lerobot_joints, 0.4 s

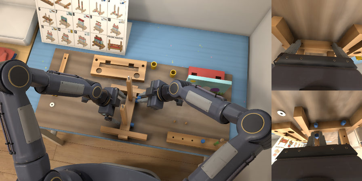R joints 27 60 37 100 -23 30 -75, 476 -38 80, 0 65 -76, -100 1 1, 14. L joints 9 55 16 110 -17 18 -74, 423 44 39, -1 -46 -89, 100 -2 0, 110. Torso joints 549. Base. Camera 110 -91 1166, 34 7 -94, 18 -98 -1
{"right_j1.pos": 27.5, "right_j2.pos": 60.4, "right_j3.pos": 37.2, "right_j4.pos": 99.6, "right_j5.pos": -23.2, "right_j6.pos": 30.3, "right_j7.pos": -75.1, "right_grip.pos": 13, "left_j1.pos": 9.3, "left_j2.pos": 54.7, "left_j3.pos": 15.9, "left_j4.pos": 109.6, "left_j5.pos": -17.5, "left_j6.pos": 17.8, "left_j7.pos": -74.3, "left_grip.pos": 100, "t1.pos": 549.2, "forward.pos": 0.0, "left.pos": 0.0, "turn_left.pos": 0.0}

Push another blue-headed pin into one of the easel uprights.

{"right_j1.pos": 23.8, "right_j2.pos": 61.2, "right_j3.pos": 36.2, "right_j4.pos": 99.1, "right_j5.pos": -23.2, "right_j6.pos": 28.6, "right_j7.pos": -72.6, "right_grip.pos": 12, "left_j1.pos": 9.3, "left_j2.pos": 54.7, "left_j3.pos": 15.9, "left_j4.pos": 109.7, "left_j5.pos": -17.5, "left_j6.pos": 17.8, "left_j7.pos": -74.3, "left_grip.pos": 100, "t1.pos": 549.2, "forward.pos": 0.0, "left.pos": 0.0, "turn_left.pos": 0.0}
